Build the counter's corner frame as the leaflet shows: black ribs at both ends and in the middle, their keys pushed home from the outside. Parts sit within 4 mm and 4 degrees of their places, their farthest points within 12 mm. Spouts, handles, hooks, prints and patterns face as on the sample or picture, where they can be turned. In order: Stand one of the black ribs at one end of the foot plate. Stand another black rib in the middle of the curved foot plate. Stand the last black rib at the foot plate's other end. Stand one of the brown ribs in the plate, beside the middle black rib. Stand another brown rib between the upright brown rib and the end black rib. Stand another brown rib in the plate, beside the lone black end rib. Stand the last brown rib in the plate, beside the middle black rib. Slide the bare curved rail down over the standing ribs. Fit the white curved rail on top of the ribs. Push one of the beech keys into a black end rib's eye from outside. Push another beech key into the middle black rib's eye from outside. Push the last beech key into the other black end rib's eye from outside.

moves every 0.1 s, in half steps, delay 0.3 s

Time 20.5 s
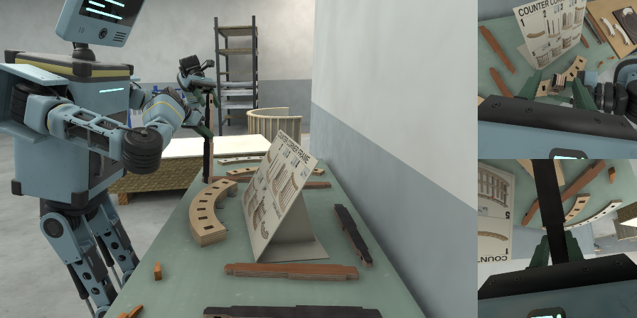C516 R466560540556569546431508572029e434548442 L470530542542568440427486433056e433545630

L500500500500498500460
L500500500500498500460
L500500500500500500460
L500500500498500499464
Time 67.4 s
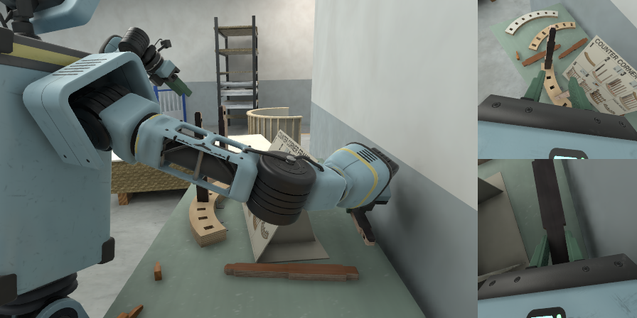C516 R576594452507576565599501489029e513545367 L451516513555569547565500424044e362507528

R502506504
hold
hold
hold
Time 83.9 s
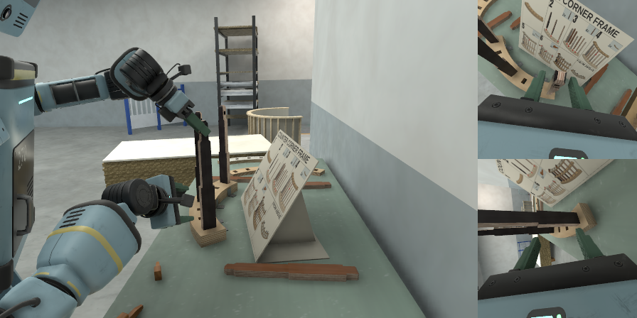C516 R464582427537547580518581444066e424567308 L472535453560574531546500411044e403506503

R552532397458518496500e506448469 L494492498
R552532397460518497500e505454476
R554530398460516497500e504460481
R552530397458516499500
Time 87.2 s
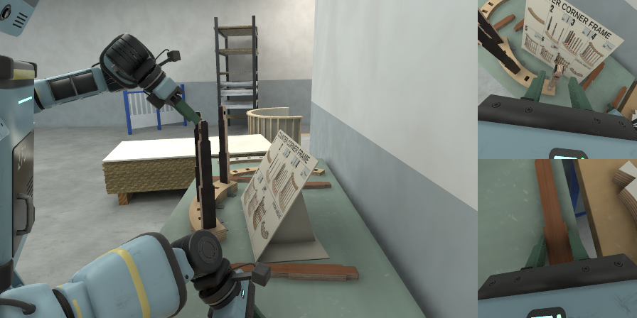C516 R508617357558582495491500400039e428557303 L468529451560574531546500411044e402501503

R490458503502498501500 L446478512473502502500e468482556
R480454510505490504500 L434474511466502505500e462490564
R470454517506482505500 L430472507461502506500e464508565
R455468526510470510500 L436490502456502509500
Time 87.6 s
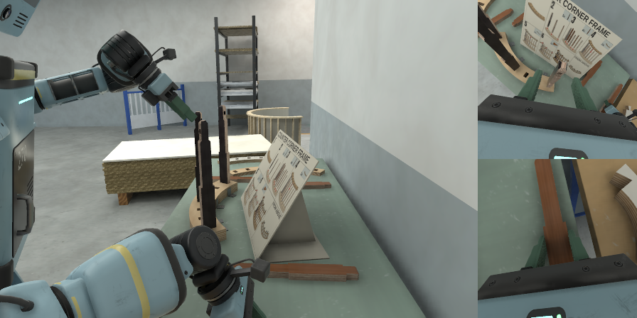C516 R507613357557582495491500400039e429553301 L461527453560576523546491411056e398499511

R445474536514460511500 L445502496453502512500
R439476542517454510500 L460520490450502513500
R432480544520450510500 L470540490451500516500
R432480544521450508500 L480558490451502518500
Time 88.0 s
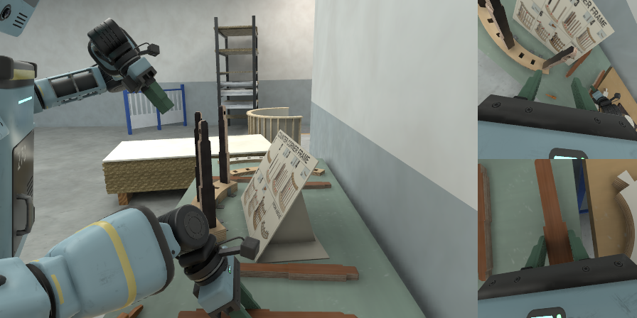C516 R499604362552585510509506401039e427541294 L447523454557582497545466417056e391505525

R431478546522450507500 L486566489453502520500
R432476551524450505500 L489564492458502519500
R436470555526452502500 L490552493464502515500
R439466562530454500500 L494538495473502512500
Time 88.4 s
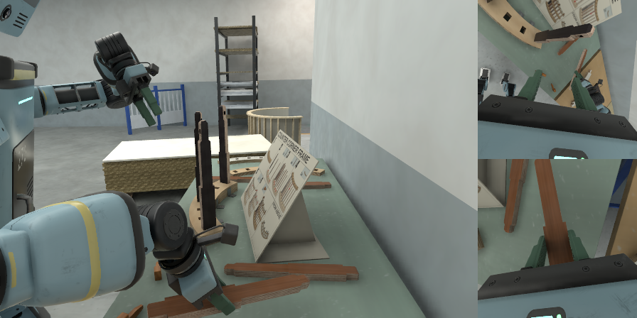C516 R484600371537584539543522412039e423527289 L441532451547581466550444434056e384524533

R440462567532454497500 L495524496484502508500
R441458568534456495500 L498510499
R443456570535458496500 L500504500499500502500
R442456571536458495500
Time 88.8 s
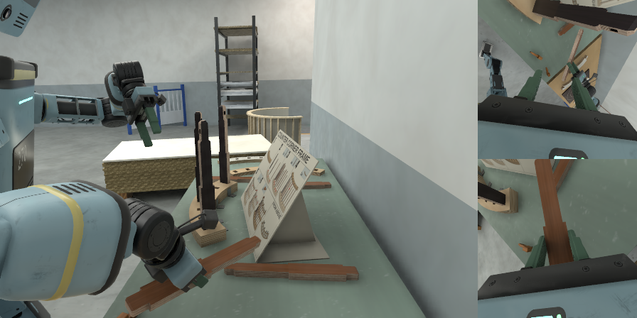C516 R470593384517574565570538439039e423523288 L439542450538575446556435448056e379536536

R439454572538460496500
R435452566537462500500
R433452562535462504500
R435456554531466506500
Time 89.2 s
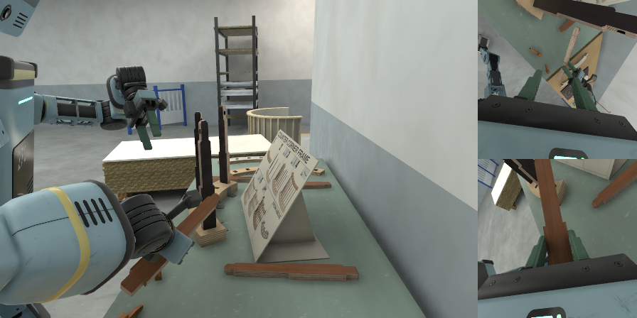C516 R457583399495553584585547476039e424532289 L439543450537575445556435449056e378537536

R445460544527470508500
R460470530520478507500
R474482518511488506500
R487492508505494504500
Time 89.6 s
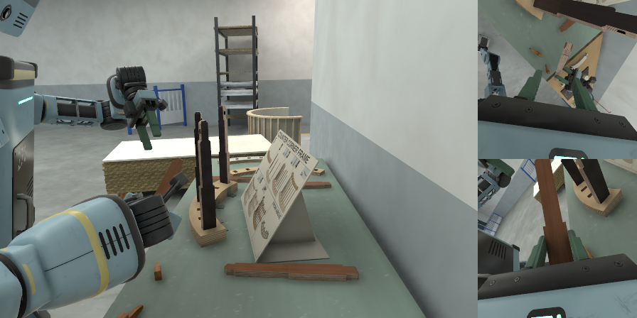C516 R443573412470531590585551511039e425547295 L439543450537575445556435449056e378537536

hold
R500500500
hold
hold
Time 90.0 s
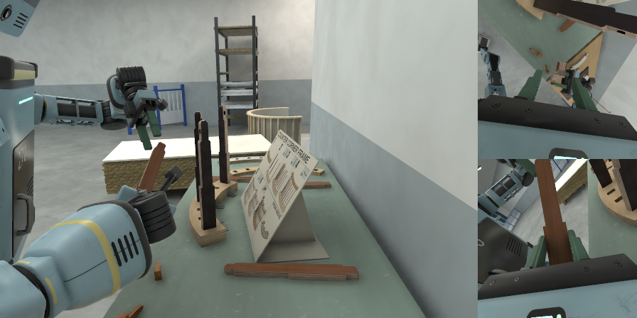C516 R438570415461522589582553523039e425551297 L439543450537575445556435449056e378537536

L501506496
L504514488
L510524480
L515530476
L514532475
L514530478
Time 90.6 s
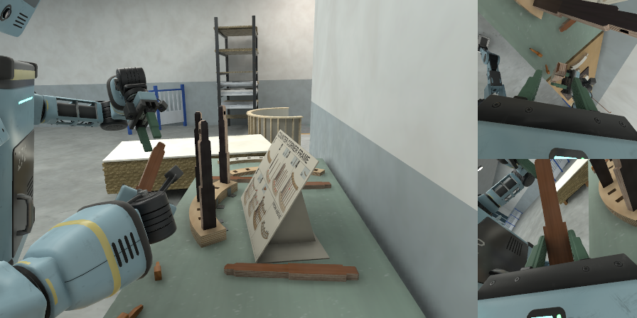C516 R438570415461523589582553523039e425551297 L440545449537575445556435449056e379537536

L510522483
L506514489
L504506495
hold
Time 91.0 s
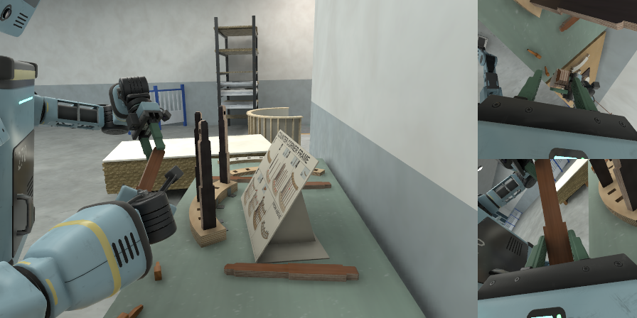C516 R438570415461523589582553523039e425551297 L443552443537575445556435449056e382542531

hold
L500500500500500500460
L500500500500500500460
L500500500500500500460
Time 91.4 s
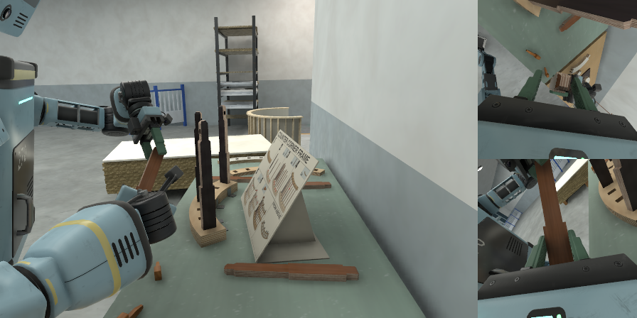C516 R438570415461523589582553523039e425551297 L444553442537575445556435449056e383542531

L500500500500500500467
hold
hold
hold
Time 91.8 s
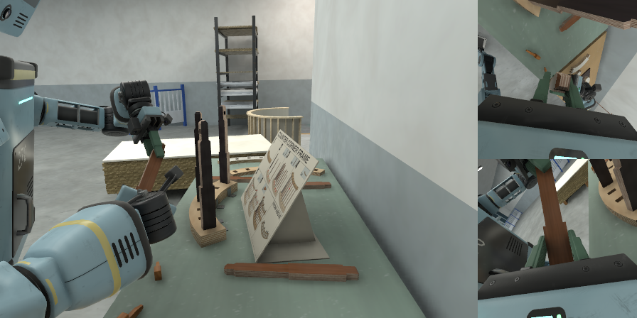C516 R438570415461523589582553523039e426551297 L444553442537575445556434449019e383542531

hold
R502498501501502498523
hold
hold
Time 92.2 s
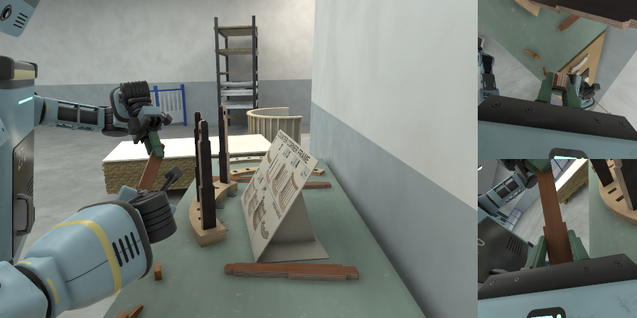C516 R438570415460523589582553523039e426551297 L444553442538574444556434450018e382542531

L500498500
R502500494 L499494504501500498500
R505496486 L499486514504502495500
R512494474 L497472530510504493500
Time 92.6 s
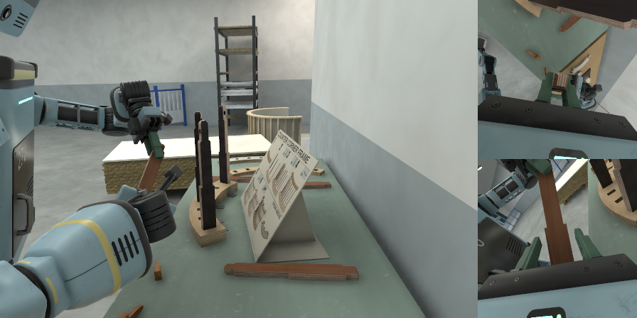C516 R438570415461523589582552522062e426551297 L444554442537575445556435449018e383542531

R517490460 L496456549517506488500
R520490463499500494500 L498444566523508482500
R522498481496502485500 L500440577529512482500
R516508515494506475500 L505444586534514481500
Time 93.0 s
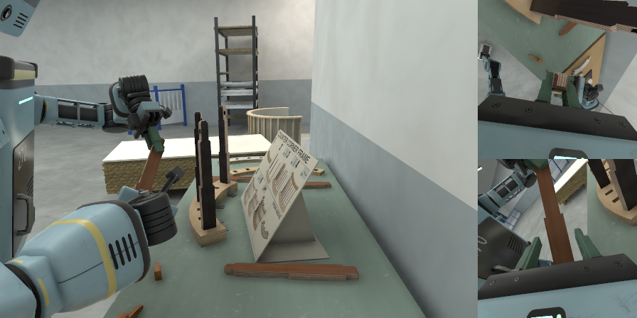C516 R440568410461523589582552522062e424546294 L443548449540577451551436442017e381537534

R512516554489508464500 L513454592540514480500
R509522574487508458538 L522466591542514481500
R508520576488508459500e545520544 L528476579538514486500
R505520574487506460500e551510548 L531486566536514489500
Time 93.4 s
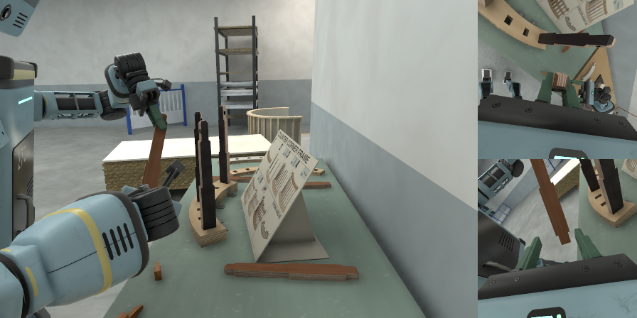C516 R444570413470534589591537517062e426545295 L444536467548582468535449422017e376525540

R505520574486504462500e556512559 L541492548536512489500
R506522572486504462500e550526567 L552498531536512489500
R506522572483504460500 L558504519534514491500
R507524580478502456500 L562510507532512494500
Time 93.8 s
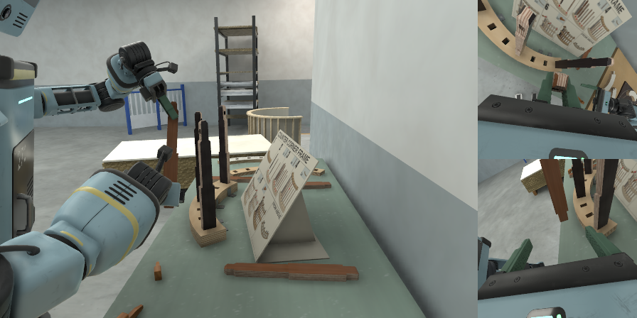C516 R445574430486548586599509511100e437550307 L451532482553584487522472407017e375518541

R509526592475502454500 L560518500529510494500
R510526597472502454500 L541526498520508497500
R508524596470500453500 L520526497510504497500
R506520585471498458500 L506518499
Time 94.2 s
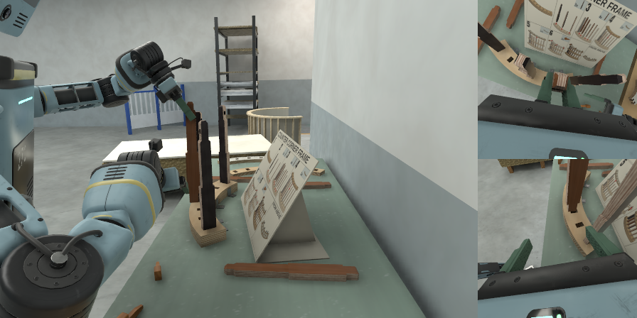C516 R446580448505562578597478511100e446560329 L464534485556582503513495401017e383515535

R504516571474498465500 L500512497500500500500
R504512548481498476500
R501508528488498486500
R500504513
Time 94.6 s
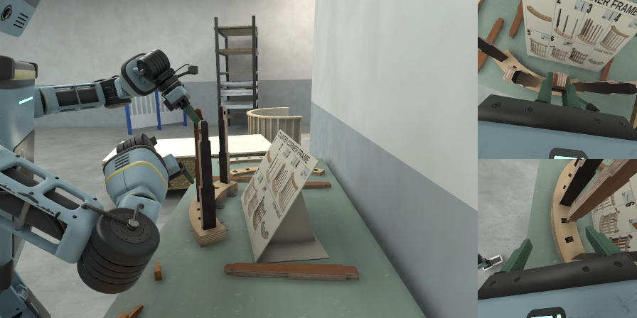C516 R447584465523572566587455518100e451564353 L467538485557582506511500401017e384517534

hold
hold
L500500500
L499502502
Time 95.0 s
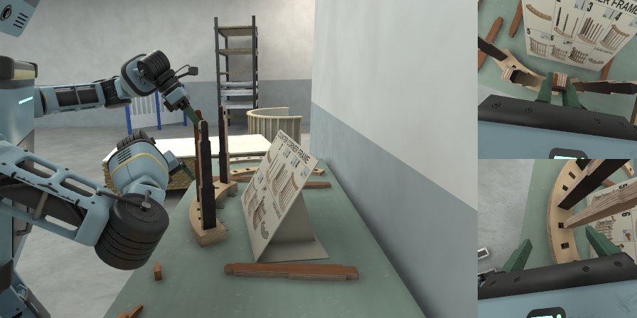C516 R448585471530574560582448523100e452563365 L467539485557582506511500401017e384517534

L496504502
L493506502
L490510503
L490512503e492500507
L493512502
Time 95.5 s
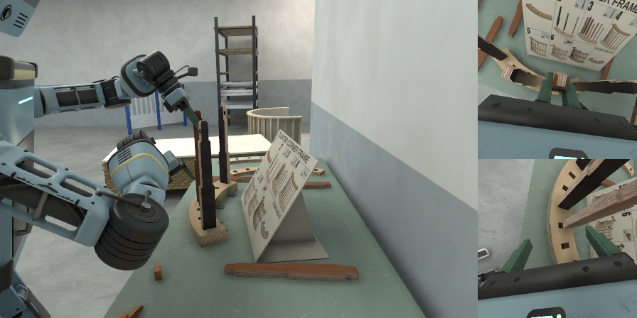C516 R448585471530574560583448523100e451563365 L466540485557582506511500401017e384517534

L497514500
L498516499
L498512499
L500508500
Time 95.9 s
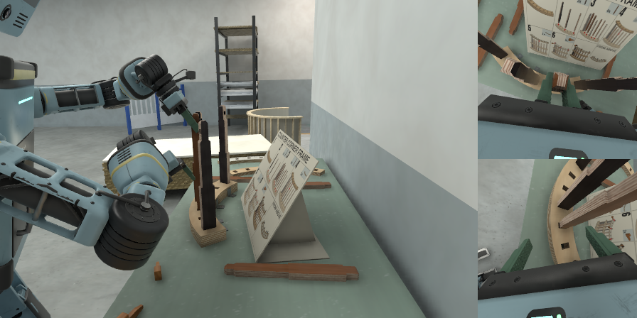C516 R448585471530574560583448523100e451563365 L465542486557582506511500401017e382518535

L500508500
hold
hold
hold
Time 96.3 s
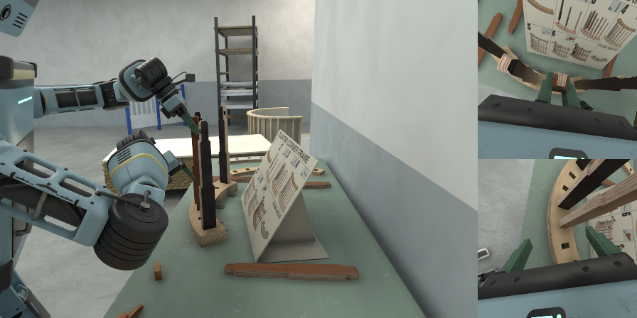C516 R447585471530574560583448523100e451563365 L465544485557582506511500401017e382519536

L502510501
L502516501
R500500500 L500524500
L500532500
L500536500
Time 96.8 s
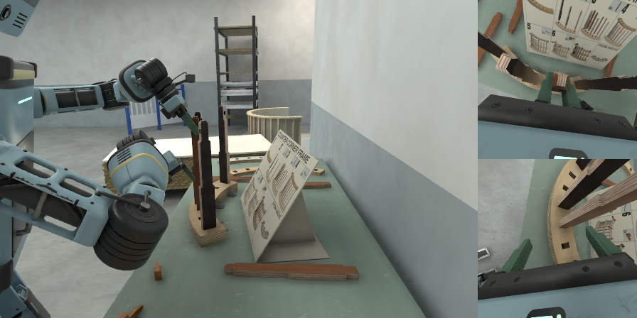C516 R447586471530574560583448523100e451563365 L465545485557582506511500401017e382519536

L502536501
L502530501
L500524500
L500526500
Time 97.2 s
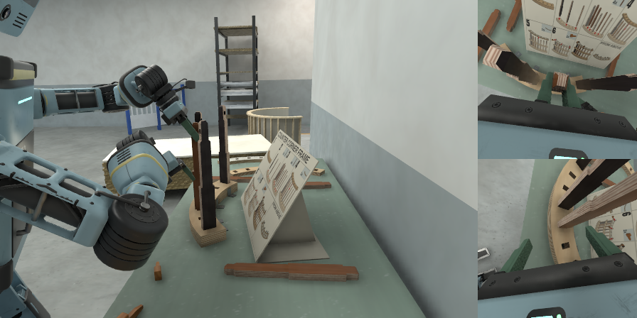C516 R447586470530574560583448523100e451563365 L465550485558582507511500401017e382522536

hold
L502526501
hold
L502524501
L502520501
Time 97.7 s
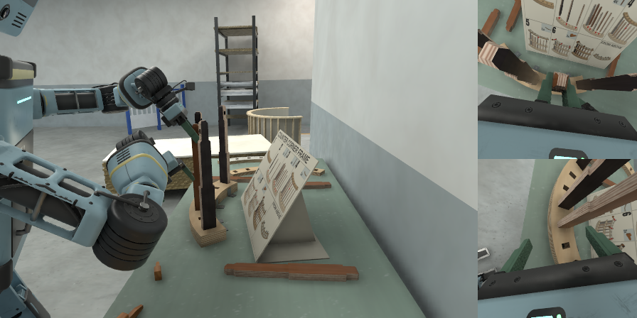C516 R447586470530574560583448523100e451563365 L465550485558581507511500401017e381523536

L502514501
L502508501
L502502501500500503526
hold
hold
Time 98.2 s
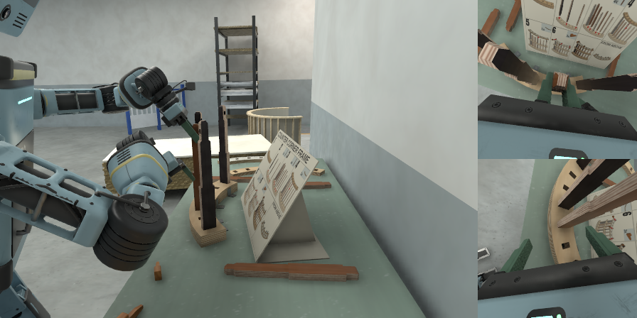C516 R447586470530574560583448523100e451563365 L465550485558581506511500401017e382523536

hold
R498500499 L498498499
R492496497 L496492499
R483490492 L490482500
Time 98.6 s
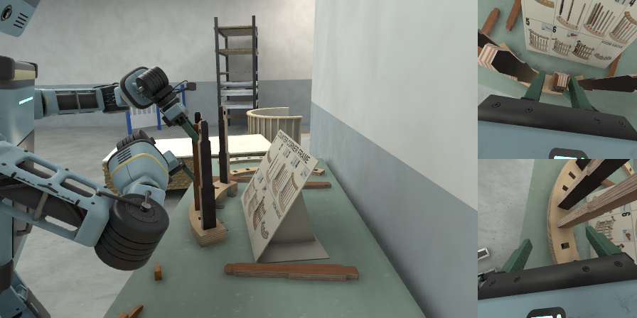C516 R447585471530574560582448523100e452563365 L465550485557582507511500401043e382522536

R466476485 L481468498498500499500
R451464478 L474454498500500497522
R444458475 L474436498501502496500
R445460476 L478426496502504491500
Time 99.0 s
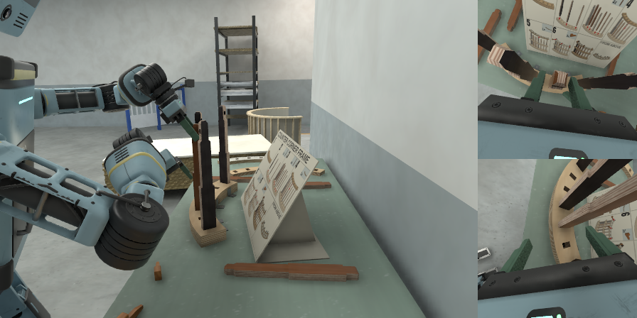C516 R445583469530574560583448523100e452563365 L463547485557582506511500401043e381521536

R460472483 L487430498500504487500
R476484489 L496438499500506487500e487472508
R489492494 L500452500501506488500
L501468498502504491500
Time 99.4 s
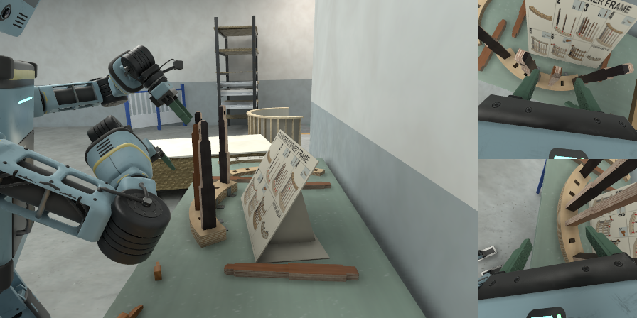C516 R432574464530574561582448523100e452561368 L458531484563578505509500400065e378514538

L503486500
L502496501498500499500
hold
L500502500
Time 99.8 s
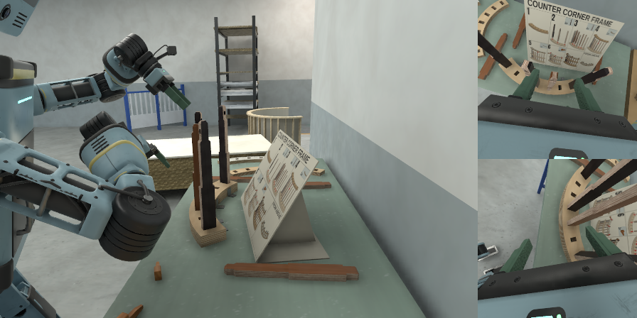C516 R431573463530574560583448523100e452561369 L458523484568573504506500400065e377511539

hold
B500503498
B500508493
B500514487
B500520483
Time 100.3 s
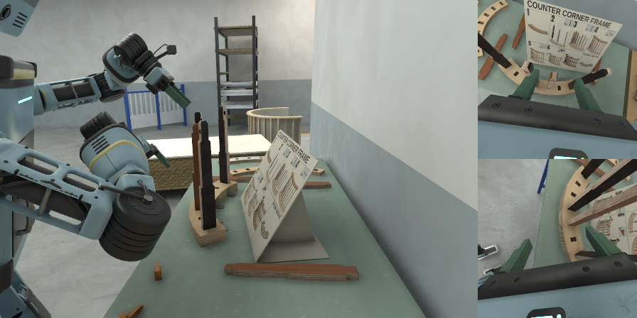C516 R431573463530574560583448523100e452561369 L458523484568573503506499400065e377511539

B501525479
B501529475
R500502503 B501532473
B500534471
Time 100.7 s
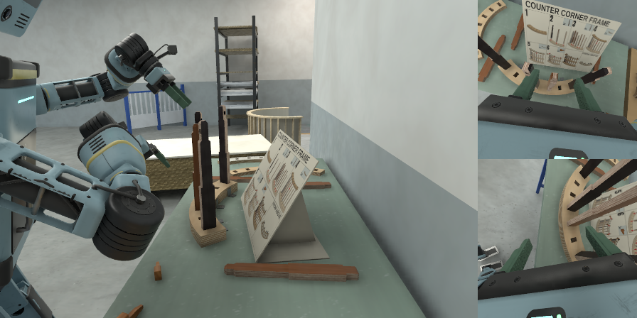C516 R430573466532574559583448519100e446561371 L458523486568573501502499400065e380511546

B500535470
B501534470
B501533471
B501531473
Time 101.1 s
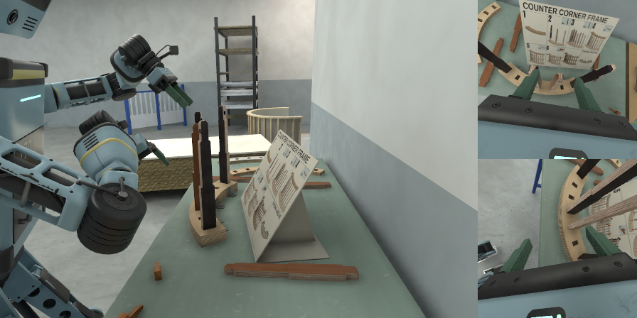C516 R429573472537574556585448512100e436561376 L458523490568573495493499400065e385511556

B501528476
B500524479
B500520483
B500514488
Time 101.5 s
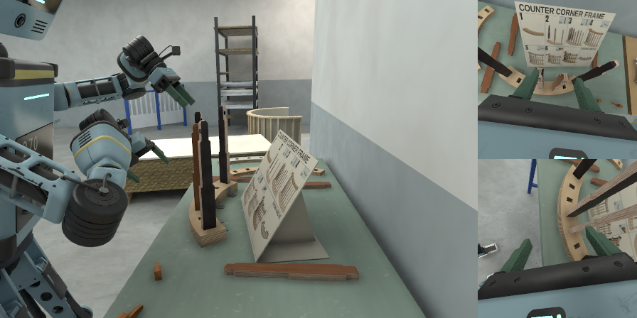C516 R428573478542574553585448505100e427561382 L458523493567573489484499401065e392511565

B500508493
hold
hold
hold
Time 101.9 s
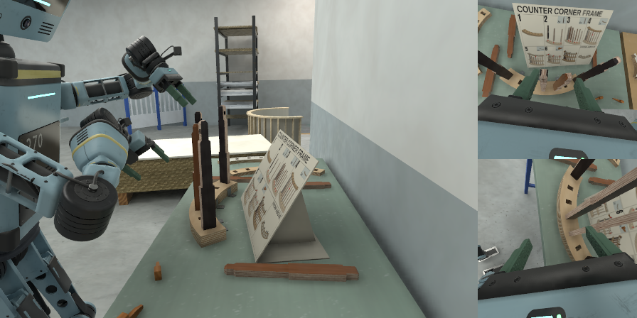C516 R427573482544574550586448501100e423561385 L458523496567573486480499402065e395511570

hold
hold
L494504511499498504500
L486508522498494509500
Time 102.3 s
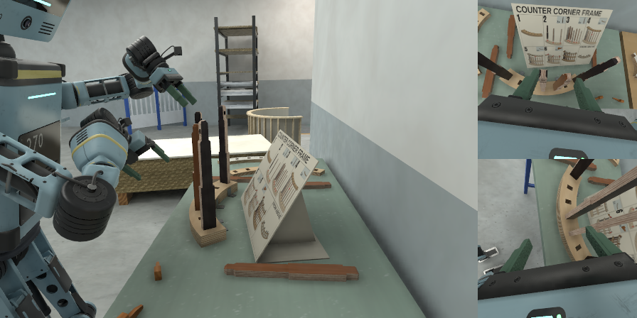C516 R427573481544574551586448500100e423561385 L458523495566573486479499402065e395511569

L483520540499492512500
L485534556499494512500
L493552570500496510500
L501564576502498507500
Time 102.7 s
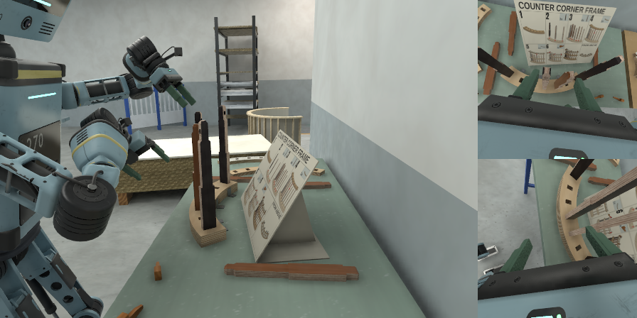C516 R427573482544574551586448500100e423561385 L456524499564576487482498402065e393512572

L509570574502500504500
L512572574503500502500
L512572574503500502500
L513572572503502502500
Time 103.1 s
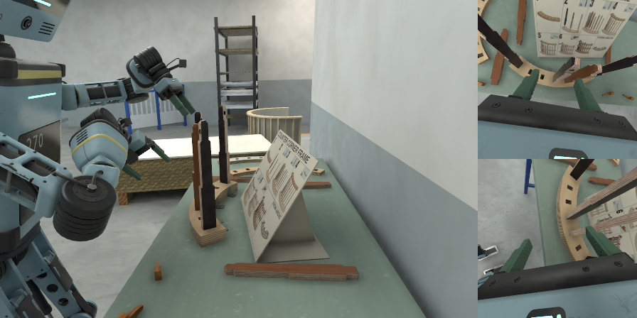C516 R427573482544574551586448500100e422561385 L455536514559580489485497401065e383520583

L513574572
L515574574502500501500e456520525
L516574572
L517574570503498500500
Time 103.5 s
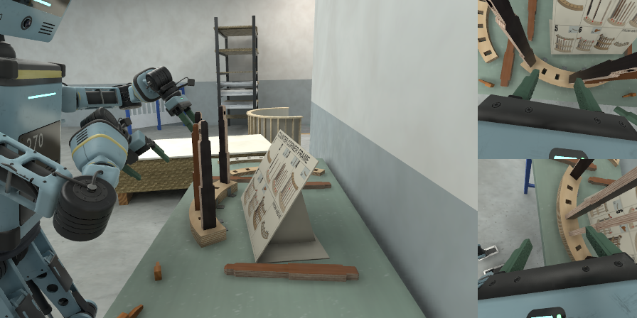C516 R427573482544574551586448500100e422561385 L458552530557581490484499401065e373527590

L518576569502498501500
L521574568500496500500
L521576568500494500500
L521576566500494500500
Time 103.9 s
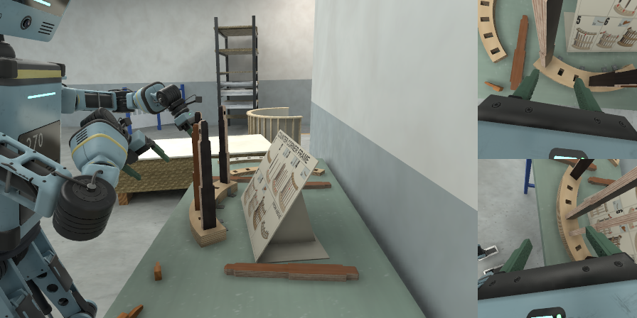C516 R427573482544574551586448500100e422561385 L462569546557582492485500401065e366532593

L521576566500494500500
L522576564500494500500
L518568559
L516558552500496500500
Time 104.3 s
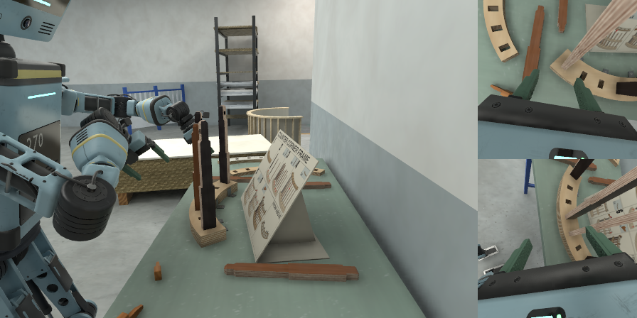C516 R427573482544574551586448500100e422561385 L466586561557582494489500401065e364537593

L512542537e509508494
L509526522
L503510510
L500502503
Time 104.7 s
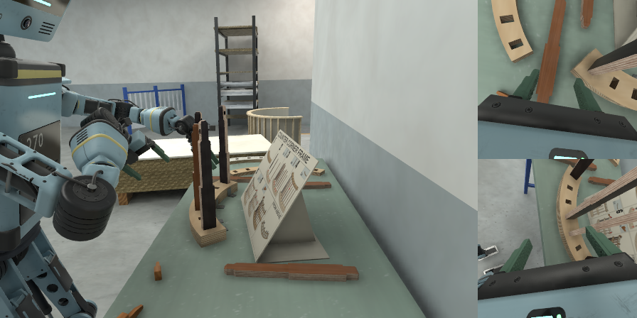C516 R427573482544574551586448500100e422561385 L470599573557582495492500400065e365541591

hold
hold
hold
hold
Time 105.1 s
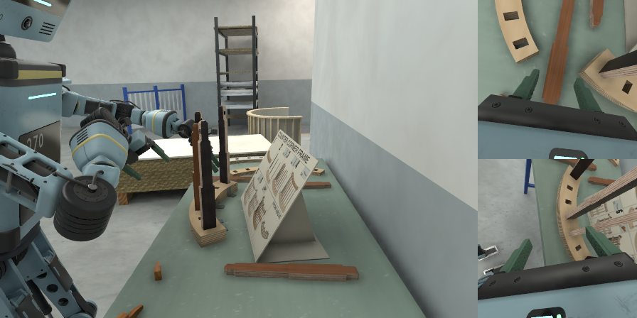C516 R427573482544574551586448500100e423561385 L471602576557582495492500400065e366541591

L498500499
L500500497
hold
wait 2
L504506501500498500500
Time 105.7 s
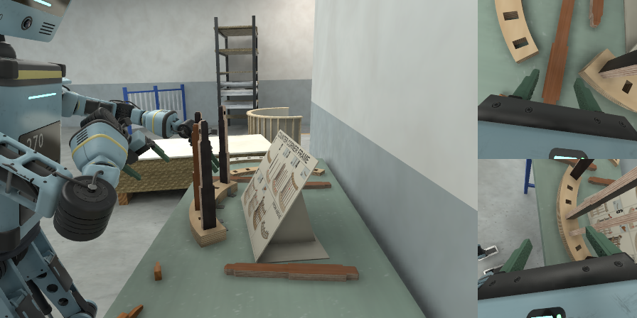C516 R427573482544574551586448500100e423561385 L471602575557582495492500400065e365541591

L510516500
L519528502
L524534501
L526534499
L523532500
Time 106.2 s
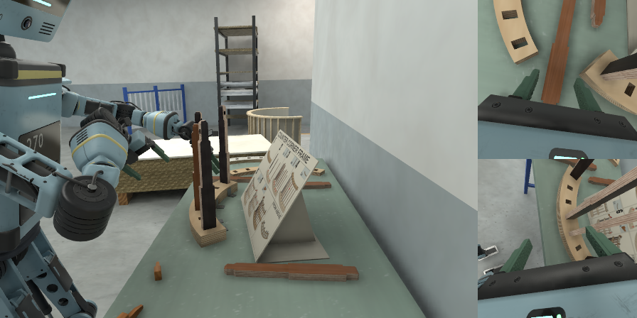C516 R427573482544574551586448500100e423561385 L473606576557582496493500400065e368543589

L520528500
L517524500
L513518500
L508510499501500498460
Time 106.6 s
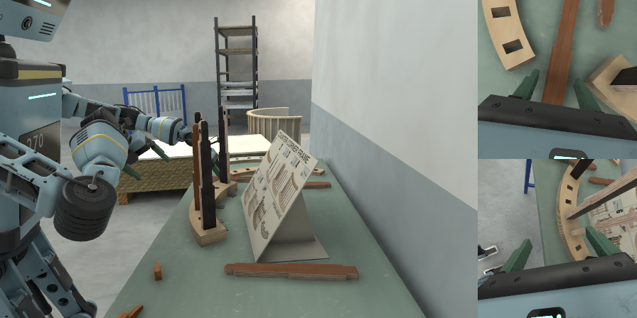C516 R427573482544574550586448500100e423561385 L478612576557582496493500400065e372546585

L504504498501500498460
L500502500500500500460
L500502500500500500460
L499502502500500500490
